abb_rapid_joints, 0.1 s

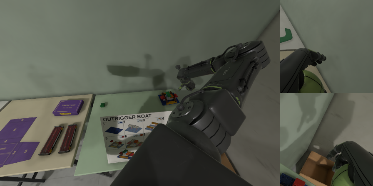R joints 36 106 -83 91 61 -58 140, 168 -738 142, 14 -10 -98, -62 -79 -1, 47, tips 15 4 123, 15 90 124, 6 43 74, -10 40 66, -21 39 60. L joints 60 27 -10 108 47 -86 86, 575 162 557, 41 -84 -37, -89 -45 3, 96, tips 15 12 123, 21 -106 124, 4 -106 125, -13 -107 122, -28 -104 102. Torso joints 460. Base. Head -50 46. Camera 73 -64 690, 45 -53 -72, -76 -64 0
T_ROB_R: MoveAbsJ [35.6,106.1,-82.9,91.0,61.1,-57.9,140.2], vmax, fine, tool0;
T_ROB_R: g_MoveTo 46.9;
T_ROB_R: Set_thumb [15.1,4.5,123.2];
T_ROB_R: Set_index [15.0,89.5,124.2];
T_ROB_R: Set_middle [6.4,43.1,73.8];
T_ROB_R: Set_ring [-9.9,39.8,65.8];
T_ROB_R: Set_little [-21.4,38.7,59.5];
T_ROB_L: MoveAbsJ [60.1,27.4,-9.8,108.3,47.2,-85.6,86.3], vmax, fine, tool0;
T_ROB_L: g_MoveTo 96.0;
T_ROB_L: Set_thumb [15.0,12.0,123.1];
T_ROB_L: Set_index [21.1,-105.7,124.2];
T_ROB_L: Set_middle [4.0,-106.2,125.3];
T_ROB_L: Set_ring [-12.6,-106.9,121.5];
T_ROB_L: Set_little [-28.1,-104.4,102.2];
Set_torso [460.2];
Set_base [0.0,0.0,0.0];
Set_head [-49.8,45.9];

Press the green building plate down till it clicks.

T_ROB_R: MoveAbsJ [34.7,110.7,-86.8,89.8,63.9,-51.0,136.6], vmax, fine, tool0;
T_ROB_R: g_MoveTo 47.0;
T_ROB_R: Set_thumb [15.1,4.1,123.0];
T_ROB_R: Set_index [15.0,89.5,124.3];
T_ROB_R: Set_middle [6.4,43.6,73.3];
T_ROB_R: Set_ring [-9.9,39.9,65.9];
T_ROB_R: Set_little [-20.8,38.8,58.7];
T_ROB_L: MoveAbsJ [60.1,27.3,-9.8,108.2,47.2,-85.5,86.3], vmax, fine, tool0;
Set_base [-0.1,-0.1,0.0];
